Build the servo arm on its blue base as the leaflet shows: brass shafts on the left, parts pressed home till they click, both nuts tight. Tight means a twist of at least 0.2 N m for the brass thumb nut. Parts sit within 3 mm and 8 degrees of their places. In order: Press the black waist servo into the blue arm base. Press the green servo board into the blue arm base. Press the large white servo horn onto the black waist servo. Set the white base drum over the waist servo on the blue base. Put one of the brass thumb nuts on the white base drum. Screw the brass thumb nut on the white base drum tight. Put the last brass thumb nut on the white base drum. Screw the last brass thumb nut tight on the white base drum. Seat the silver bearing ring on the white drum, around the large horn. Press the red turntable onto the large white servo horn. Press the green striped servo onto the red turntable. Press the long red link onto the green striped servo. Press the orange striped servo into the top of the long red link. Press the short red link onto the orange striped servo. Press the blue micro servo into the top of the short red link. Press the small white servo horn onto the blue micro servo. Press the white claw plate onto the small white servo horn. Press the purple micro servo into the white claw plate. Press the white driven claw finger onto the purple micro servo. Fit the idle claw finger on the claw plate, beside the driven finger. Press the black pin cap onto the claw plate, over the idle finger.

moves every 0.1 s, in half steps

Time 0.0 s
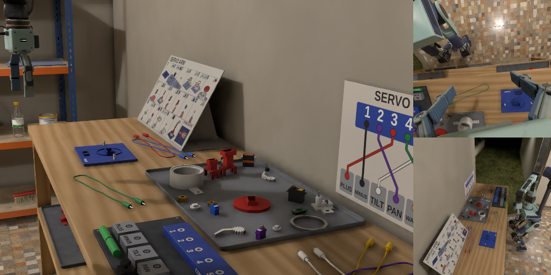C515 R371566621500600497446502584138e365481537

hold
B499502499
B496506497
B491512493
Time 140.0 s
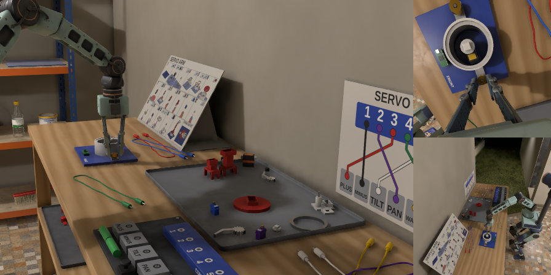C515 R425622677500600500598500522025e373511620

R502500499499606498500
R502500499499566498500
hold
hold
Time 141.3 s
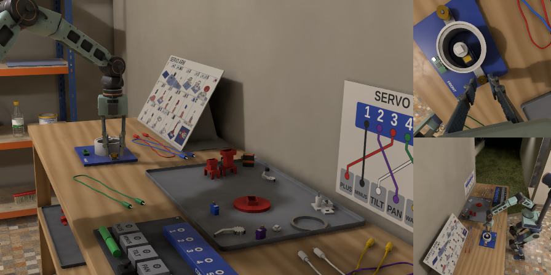C515 R425622677500600500596500527033e372511621

R500500500501386502500
R500500500501386502500
R500500500501388502500
R498500501499388503500
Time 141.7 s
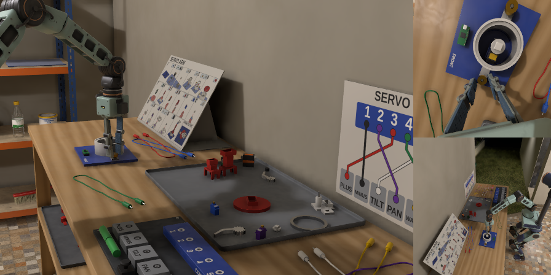C515 R425622677500600500544500590033e378510616

R500500500499386503500
R500500500501388502500
R500498500501386502500
R500500500500388500500
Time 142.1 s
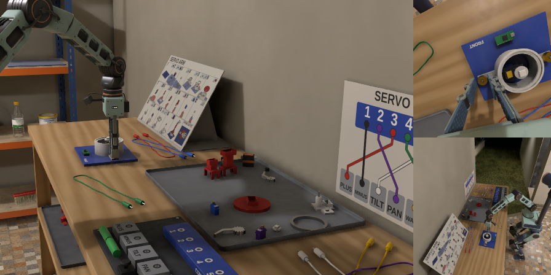C515 R425622677500600500461500592033e384509613

R500502500501388502500
R498500501501388502500
R500500500501390502500
R498500501501388502500
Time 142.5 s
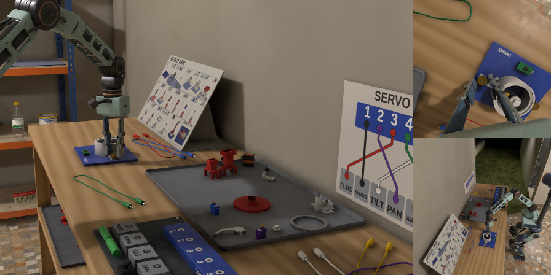C515 R425622677500600500405500532033e390510609

R500500500501388502500
R500500500500388500500
R500502500500386500500
R498502501501386502500
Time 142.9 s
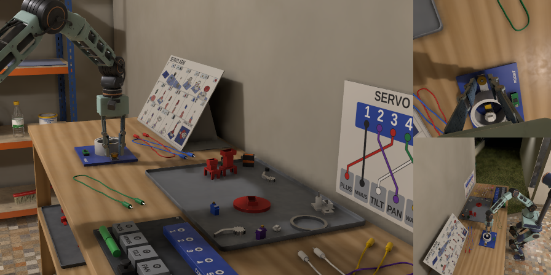C515 R425622677500600500413500451033e396511605

R500500500501388502500
R500500500500388500500
R499500498500388500500
R500500500501388502500
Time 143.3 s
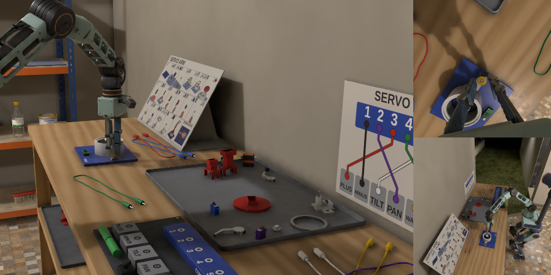C515 R425622677500600500479500402033e402513602

R500500500501386502500
R500502500501388502500
R500500500500414500500
R500500500500458500500
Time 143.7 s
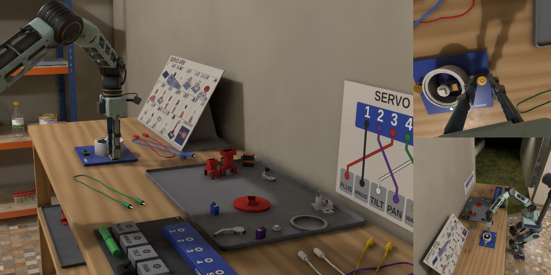C515 R425622677500600500553500415033e407517599

R498500501500490500488
hold
hold
hold
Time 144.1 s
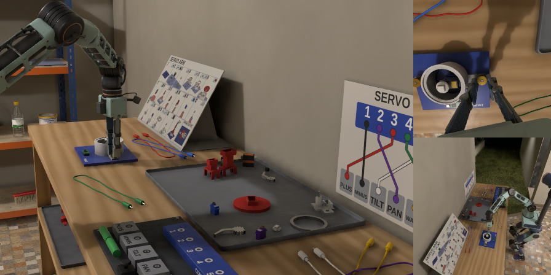C515 R425622677500600500557500418025e407517599

R500500500500526500500
R500500500500570500500
R500500500500602500500
R500500500499610498500
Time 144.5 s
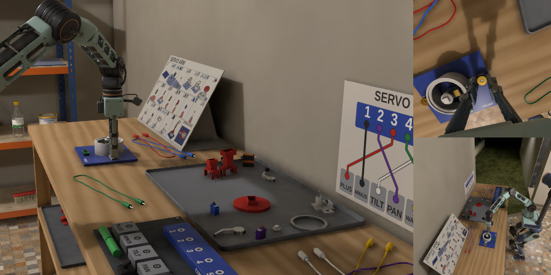C515 R425622677500600500516500401025e404515600

R500500500499612498500
R500500500497614499500
R502500499497612499500
R501500497499612498500
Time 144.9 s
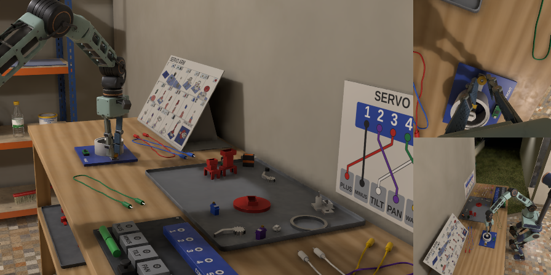C515 R425622677499600500437500423025e398512604

R501500497499612498500
R501500497497614499500
R501500497497614499500
R501500497497612499500
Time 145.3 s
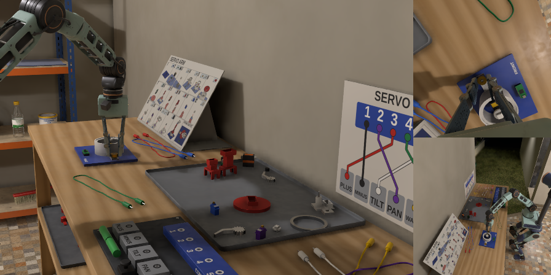C515 R425622677499600501400500496025e392510607

R501500497499612498500
R500500496496614498500
R500500496497612499500
R500500496497612499500
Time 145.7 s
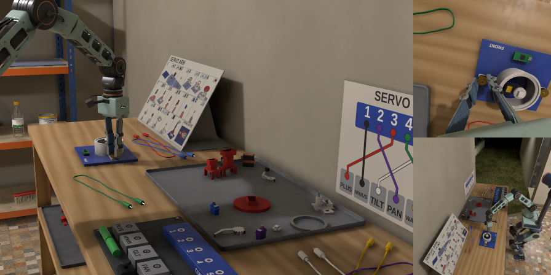C515 R425622677500600500431499572025e387509611

R499500498499612498500
R499500498499612498500
R499500498497614499500
R499500498497614499500
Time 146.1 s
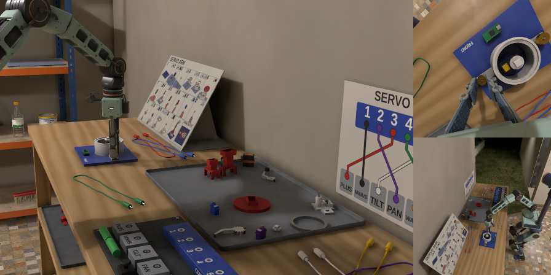C515 R425622677499600501508499600025e381510615

R499500498499612498500
R499498498499610498500
R499498498499612498500
R500498500499612498500
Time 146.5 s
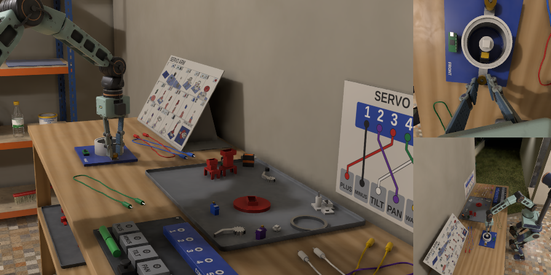C515 R425623677500600501580500560025e375510619

R500498500499612498500
R502498499499612498500
R502498499499588498500
R502498499499544498500
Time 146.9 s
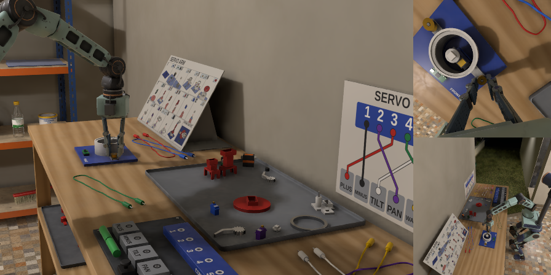C515 R425623677499600500599501487025e370512622

hold
hold
R502498499500500500510
R502498499500500500508
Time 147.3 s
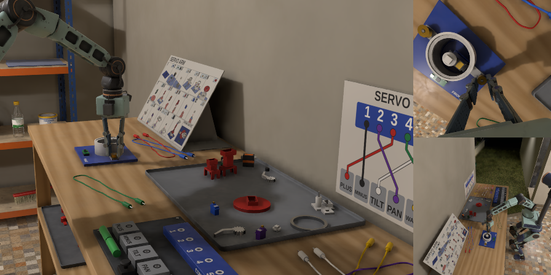C515 R425623677500600500598500482026e369512623

hold
hold
R498502501500492500500
R500502500500452500500
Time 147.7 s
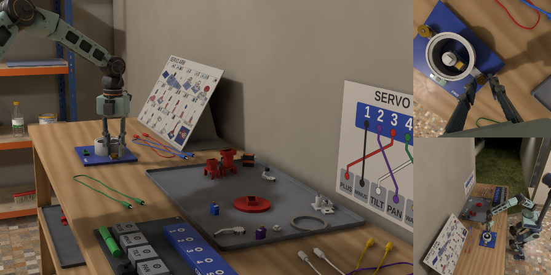C515 R425622677500600500599500484033e369512623

R500502500500410500500
R500500500500392500500
R500500500500388500500
R500500500499388503500
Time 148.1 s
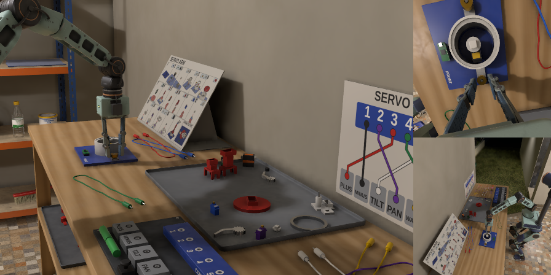C515 R425623677501600500583500555033e374511619

R500500500499386503500
R500500500501386502500
R500500500501388502500
R500500500501388502500
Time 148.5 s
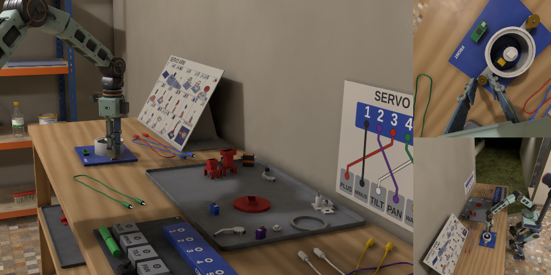C515 R425623677500600500514500599033e380510615

R500500500501386502500
R500500500501388502500
R500500500500388500500
R500500500500388500500
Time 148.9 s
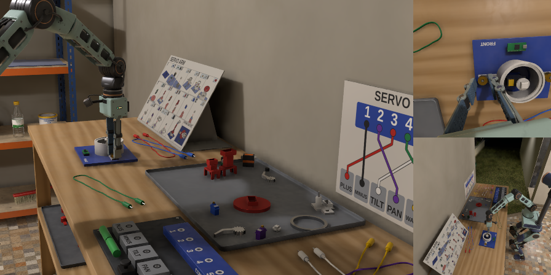C515 R425623677500600500435500576033e386509611

R498500501501388502500
R500500500499388503500
R500500500499388503500
R500500500501386502500
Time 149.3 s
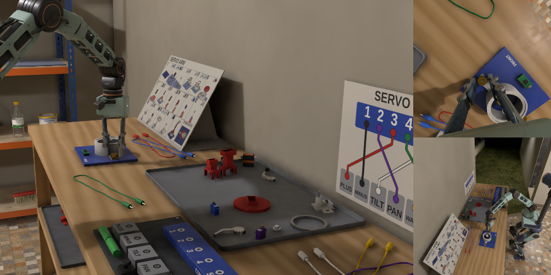C515 R425622677500600500400500502033e392510608

R500500500501386502500
R500500500500386500500
R500500500500388500500
R499500498501390502500
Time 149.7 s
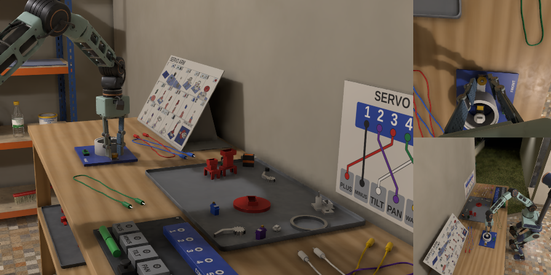C515 R425622677500600500432500426033e398512604

R500502500501388502500
R500502500501388502500
R498500501501386502500
R498500501501388502500
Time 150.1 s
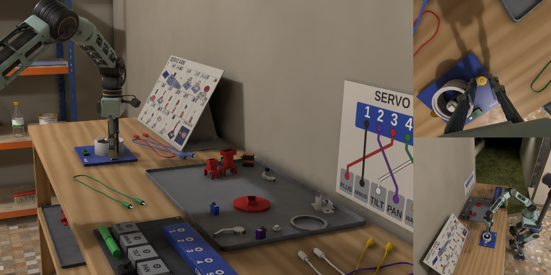C515 R425623677500600500511500401033e404515601

R500500500501396502500
R500500500500434500500
R500500500500478500467
hold
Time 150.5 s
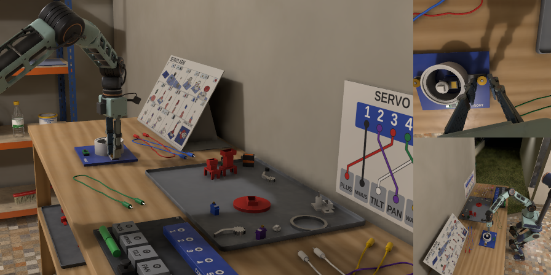C515 R425623677500600500558500418032e408517599

hold
hold
hold
hold
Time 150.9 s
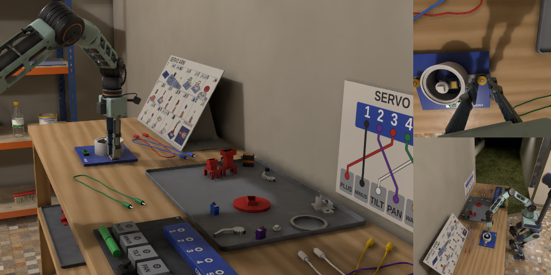C515 R425623677500600500557500418025e408517599

hold
hold
R500500500500540500500
R500500500499582498500
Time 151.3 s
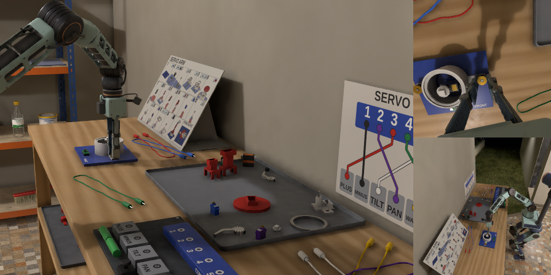C515 R425623677500600500540500408025e407517599

R500500500499598498500
R500500500499598498500
R500500500499598498500
R502500499499600498500
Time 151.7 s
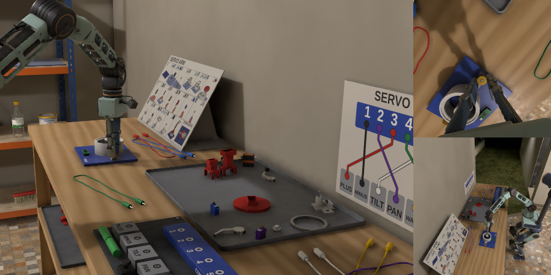C515 R425623677500600501467500406025e402513602

R502500499497598499500
R501500497497600499500
R501500497497600499500
R501500497497596499500
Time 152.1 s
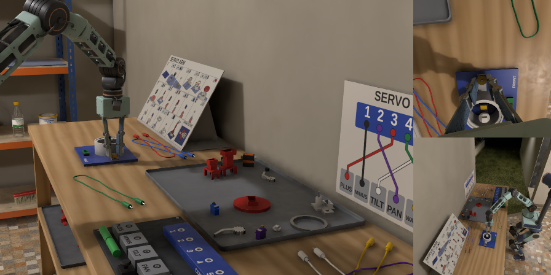C515 R425623677500600501412500453025e396511605

R501500497497600499500
R501500497497600499500
R501500497497598499500
R500500496497598499500
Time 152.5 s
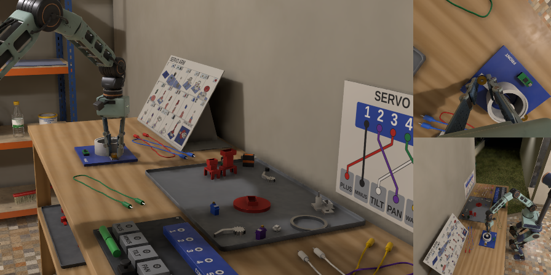C515 R425623677500600501403499524025e391510608

R500500496497598499500
R500500496497598499500
R500500496497600499500
R498500497497598499500
